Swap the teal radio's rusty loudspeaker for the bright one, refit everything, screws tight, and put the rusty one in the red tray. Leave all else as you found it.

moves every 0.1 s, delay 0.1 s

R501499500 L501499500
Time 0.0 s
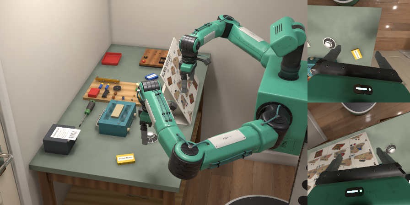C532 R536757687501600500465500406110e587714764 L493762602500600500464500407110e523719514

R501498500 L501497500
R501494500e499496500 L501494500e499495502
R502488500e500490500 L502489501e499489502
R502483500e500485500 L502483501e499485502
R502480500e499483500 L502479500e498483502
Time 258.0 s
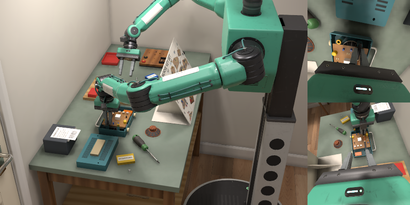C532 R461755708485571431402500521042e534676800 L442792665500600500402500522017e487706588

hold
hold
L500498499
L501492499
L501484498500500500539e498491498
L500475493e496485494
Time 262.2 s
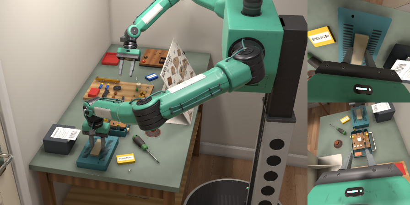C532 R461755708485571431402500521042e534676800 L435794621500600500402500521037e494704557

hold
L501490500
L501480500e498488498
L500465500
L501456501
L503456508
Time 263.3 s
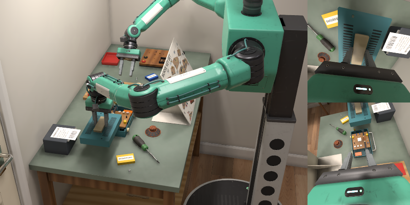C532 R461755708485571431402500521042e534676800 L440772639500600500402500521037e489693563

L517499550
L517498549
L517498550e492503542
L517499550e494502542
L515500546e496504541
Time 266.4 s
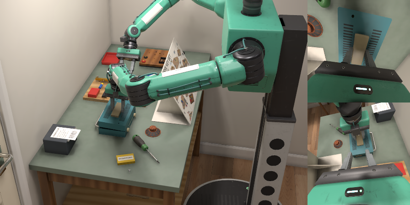C532 R461755708485571431402500521042e534676800 L453783678495600504403494521037e485702590

L502499501
L501499501
L501500501498500500500
L501501501497499501500
L500500500
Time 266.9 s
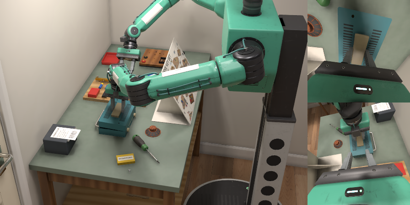C532 R461755708485571431402500521042e534676800 L453784679495600502403494522037e485702593

L499499499500500500500
L498499499
L498500499
L498500499500500498500
L499502500499500496500
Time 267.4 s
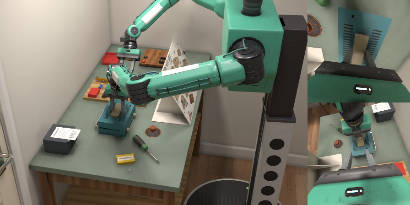C532 R461755708485571431402500521042e534676800 L452785679495600501402495521037e485703594

L500504500499500497500
L500505499500500498500
hold
hold
L501503498
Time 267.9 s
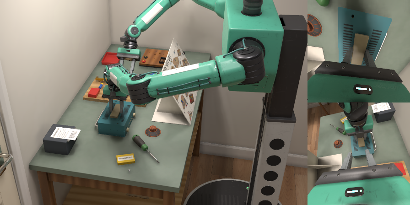C532 R461755708485571431402500521042e534676800 L451786679500600500402500521037e486704596

hold
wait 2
L501501498
L501499499500500500523
hold
hold
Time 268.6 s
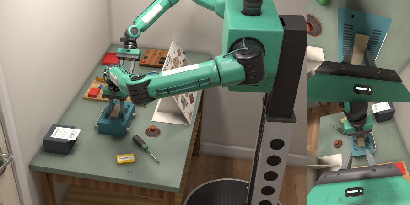C532 R461755708485571431402500521042e534676800 L451786679500600500402500521058e486704596

hold
R502499500500499501500 L502497498
R503501506501493503500 L501490497e498493500
R505504514503485505500 L502484493
R507508525506475509500 L505485478500503500500
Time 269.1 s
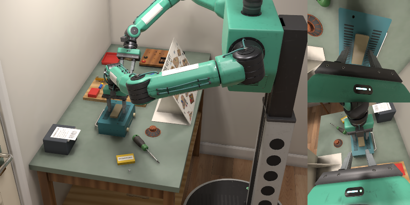C532 R462756710488571431401497513042e535678801 L452783678500600500402500521060e485701594

R509513534507466513480 L508490462500507500462
R510514538508461515500e499510499 L510494452500509500500
R511514541509458516500e496505497 L512498448500509500500e505493454
R511514543509457516500e495504496 L512499446500509500500e508492453
R510515544509458516500e496503497 L511498448500509500500e511493454
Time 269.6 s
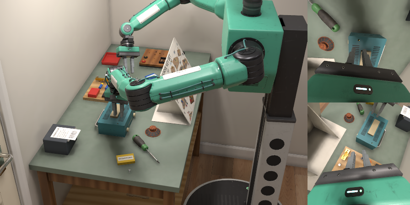C532 R466763730512580442418475448022e536682801 L456780657499600500406499534022e487697570

R509516545509458516500e497502497 L512500447500509499500e514494453
R508515545509458516500e499501499 L512500447500509499500
R507516545509458516500e502498501 L511500446500509500500
R507516545510458516500 L511500447500509500500
R506515545510458516500 L512500447500509500500
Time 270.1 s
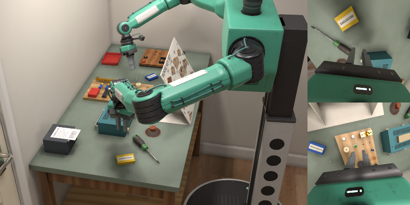C532 R470772755522593469487472405022e538682803 L462780629499600500413499550022e498693544

R505513544509459516500 L512498448500508500500
R504514545509458516500e515498509 L512499447499508500500
R504514542509460515500 L511500448499509500500
R502514533507467512500 L510504453500509500500
R502517523505476509500 L509510460500507499500
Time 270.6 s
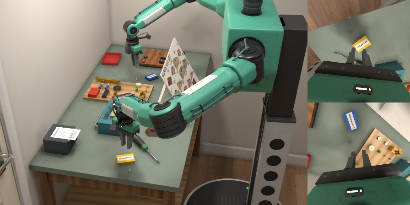C532 R471780778506600496562493422022e547682808 L468780601499600500422499563022e513690524

R501526513503487505500 L506523475500504499500e509505492
R501534505e490513494 L502535489e498511504
R499532501e487512492 L501533498
R499524501500500501500 L501524500
R502512500 L501511500
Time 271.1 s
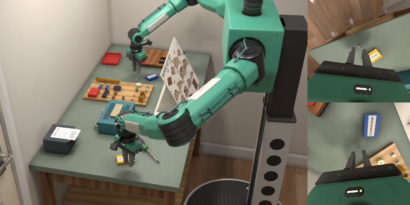C532 R471795783501600500574500433022e545688807 L470794592501600500426500567022e515695523

L502502500500500501500
hold
hold
hold
hold
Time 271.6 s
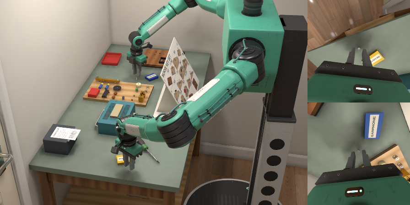C532 R472797783500600500574500433022e545689807 L470796592500600500426500567022e515695523

L500499500
R501499500 L500499501
hold
L501500500
hold
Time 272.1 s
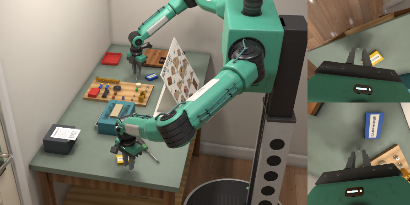C532 R471797783500600500574500433022e545689807 L470796592500600500426500567022e515695524

hold
hold
hold
hold
hold
hold
L501499499
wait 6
R500505499 L502505500
R500511499 L502510500
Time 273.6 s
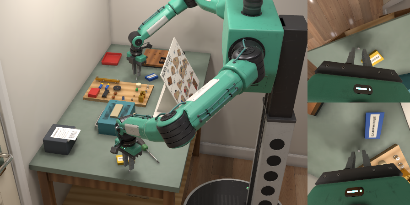C532 R471798783500600500574500433022e545689806 L470797592500600500426500567022e515696524

R501514499 L502513500
R501512499 L501512499
R501507499 L501507500
L501501500
hold
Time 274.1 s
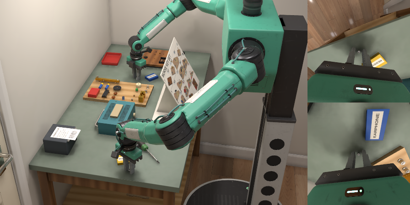C532 R471803783500600500574500433022e543692805 L470802592500600500426500567022e514698525

R501498500500500500478 L501499499500500500478
hold
hold
hold
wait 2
R501491499 L501490500
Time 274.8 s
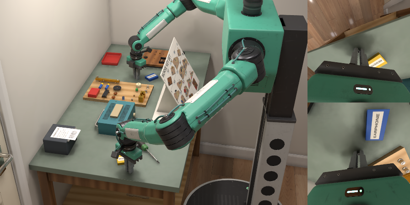C532 R471803783500600500574500433008e543692805 L470802592500600500426500567008e514698525

R501481499 L501480500
R501467500e505484505 L501466500
R502458498 L501457501
R499457491 L499457510e497482499
R496466481 L496467520e488487509
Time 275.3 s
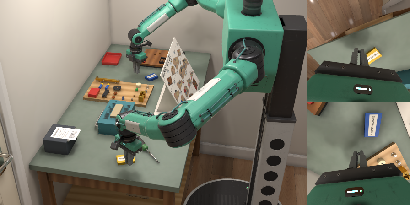C532 R471788782500600500574500433008e548684808 L470786593500600500426499567008e516691522

R491481468 L492482534e478496521
R487494456 L488494546e470504533
R486500451 L488500551e468507539
R486499450 L488499552e469507543
R488498450 L489499551e472508544
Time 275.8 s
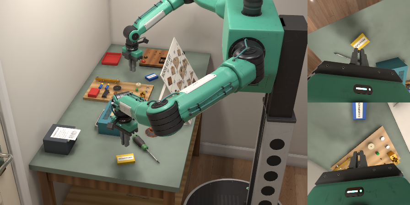C532 R465782762500600500574500433008e536683801 L464780615500600500426500567008e501691538

R488498450 L490499551e475507544
R487499448 L489499553
R486499450 L488499551
R486499449e468504468 L489499551
R487499450e470503467 L490500546
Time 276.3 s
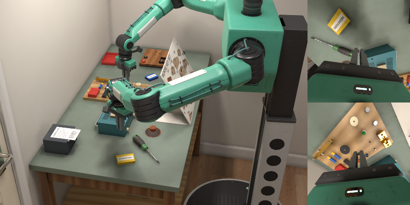C532 R458782735500600500574500433008e520685787 L458780642500600500426500567008e489695562

R487499450e471505465 L493502534
R488499451 L496503520
R487499451 L499502509
R488499454
R492501467
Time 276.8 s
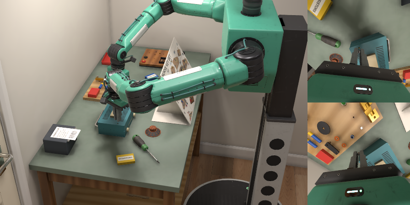C532 R451782709500600500574500433008e508688769 L454781656500600500426500567008e487697573

R496503481e489504480
R499503492 L501499500
hold
R501499501
hold
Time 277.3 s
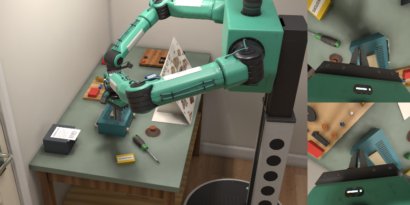C532 R449783701500600500574500433008e505688765 L454781656500600500426500567008e487697573

hold
R501499500501500500500
hold
hold
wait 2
R502503500 L501504500
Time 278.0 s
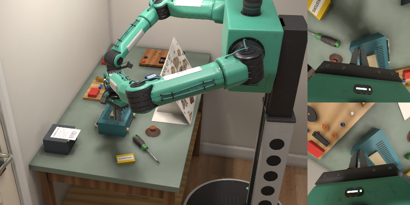C532 R449783701500600500574500433008e505688764 L454781656500600500426500567008e487697573

R502507500 L500508500
R501508500 L500509500
R501506500 L500506499
R501504499 L501504499
R501503499 L502503499
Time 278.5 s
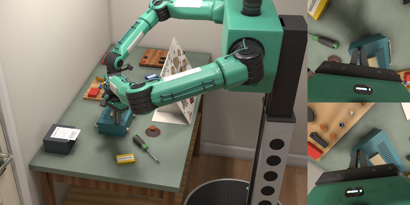C532 R449787701500600500574500433008e505690764 L454785656500600500426500567008e487699573

hold
L501500500
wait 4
R502499500
hold
hold
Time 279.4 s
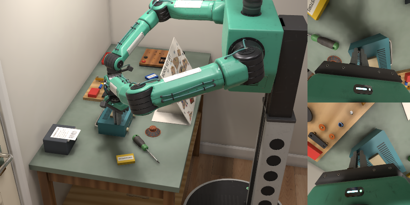C532 R449787701500600500574500433008e505691764 L454786656500600500426500567008e487700574

R502499500500500500514 L501499500500500500514
hold
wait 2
R501499500 L501498499
L501491499
L501482499500500500526
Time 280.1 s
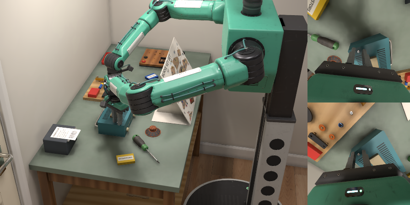C532 R449787701500600500574500433022e505691764 L454785656500600500426500567022e487699573

L504476497500498500500e498486496
L509475494500494500500
L516483487500482500500
R501498500 L524493479500470500500
R501493499 L531500473500462500500
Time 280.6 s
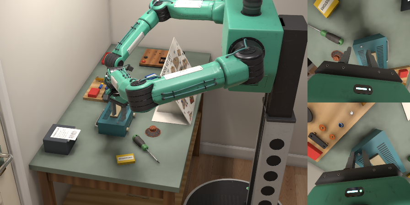C532 R449787702500600500574500433022e505691764 L459776652500600500415500552048e488694565

R501487499 L534502471500459500500e512503468
R501480500 L535504470500457500500e513503469
R501476500 L536504470500457500500
R501478500 L535505471500458499500
R501484500 L531506474500461499500
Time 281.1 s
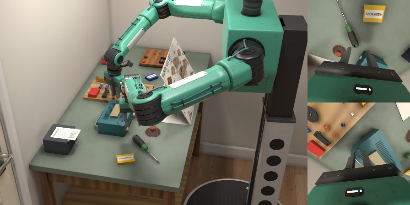C532 R449779701500600500574500433022e506686766 L477777636499600500402499479048e497697547

R501491501 L522511481499472499500
L514515488499483500500
L508518494500492500500
R501500500 L504517498
L502511499
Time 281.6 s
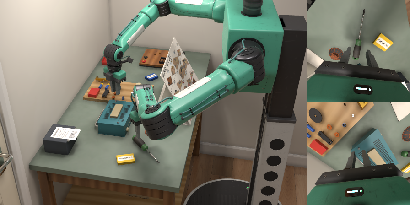C532 R449776701500600500574500433022e506685767 L485785629500600500417500444048e502703541

hold
hold
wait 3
L501499501
hold
hold
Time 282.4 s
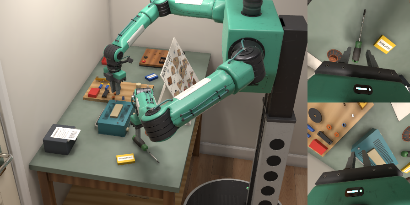C532 R449776701500600500574500433022e506685766 L485787629500600500417500444048e502703541

hold
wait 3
L501505500e498500504
L501512500
L501516501
L502519501
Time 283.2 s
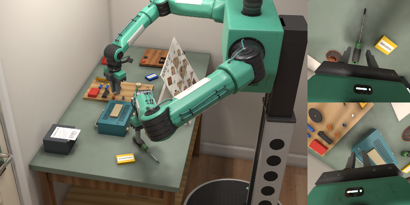C532 R449776701500600500574500433022e506685766 L485791629500600500417500444048e502705543

L501519500
L502519500500501500500
L501517500
L501514500
L501507500
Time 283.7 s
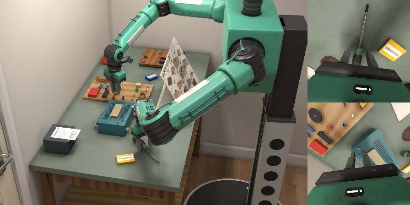C532 R449776701500600500574500433022e506685766 L485801629500600500417500445048e502710544

hold
hold
L501499500500500500460
L501499500500500500460
L501499500500500500462
hold
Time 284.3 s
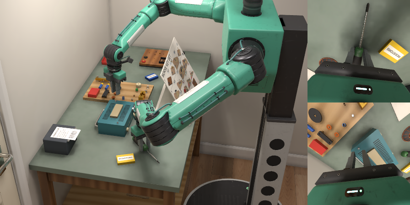C532 R449776701500600500574500433022e506685766 L485802629500600500417500445027e502710545

hold
hold
R504494499499507497532 L501490500
R506488498497515494500 L501479501
R509480497495525490500e501496502 L500464501e496481495
R512475496493533486500e502495505 L500453502e495475495
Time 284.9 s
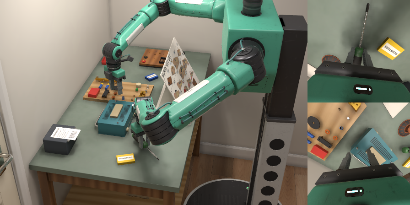C532 R451771700508600496558492419054e506684767 L485794629500600500416500445026e502706543

R514471495492538484500e505497508 L497448508502502501500e494475498
R514469494492540483500e508499513 L493449516505505501500
R513468493492540483500e509499514 L486454528511511502500
R512468493492540483500e510498516 L481461537516516504500
R511468493491541482500e514497520 L478465543519519505500
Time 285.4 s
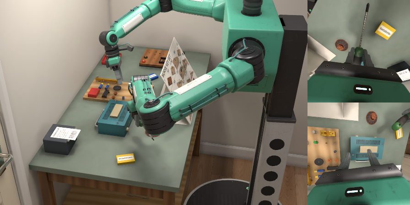C532 R457755697525591468484472405054e511681775 L479769640497599515409504459026e499695542

R511469493491540482500e515497521 L479468544519519505500
R509466493492541483500 L477466545520519505500
R509469493492540483500 L479470544519518505500
R508467493492540483500 L479469543519518505500
R508469494492540483500e523491522 L481471540518517504500
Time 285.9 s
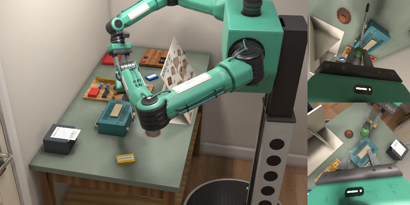C532 R462739693517577438417477449054e521678788 L467752664501587549400504494026e496696548

R507469495492540483500e523486521 L485476531514513503500e496507511
R506471495492537484500e521484518 L491484520510508503500
R505477496494529488500 L497492510505504502500
R504484497496519492500
R502492498498509496500
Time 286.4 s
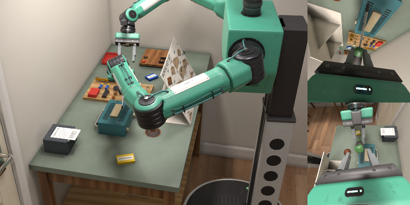C532 R464725692494567426400498506054e532670798 L462744674505579561400500509026e494699553

R501498499499503498500 L501500499500500500500
hold
L501499499
hold
hold
R502499499
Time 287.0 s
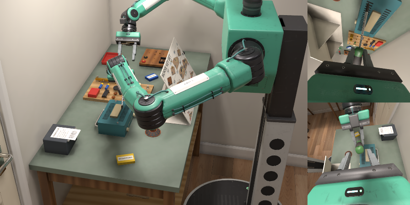C532 R464725692493567426400500509054e532670798 L462745673505579561400500509026e494699553

L502499498
hold
hold
hold
R501505494
R500512489
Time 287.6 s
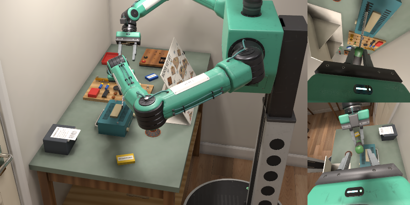C532 R464726691493567426400500509054e531671798 L463745673505579561400500509026e494699552

R498519482
R497521478
R498522476
R499521477
R499517480
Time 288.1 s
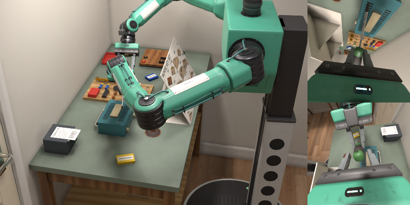C532 R463737680494567426400500509054e523675790 L463745673505579561400500509026e494699552

R500512485e488503488
R500506492
R501501497
hold
R501499500500500501460
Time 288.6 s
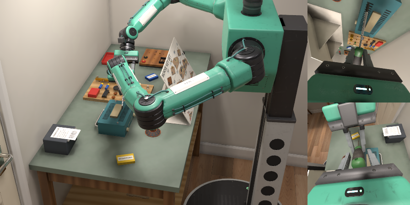C532 R463741676493567426400500509054e520676787 L463745673505579561400500509026e494699552

R501499500500500500460
R501499500500500500460
R501499499500500500490
R501499499500500500490
R502499500500500500490
hold
R501499500
hold
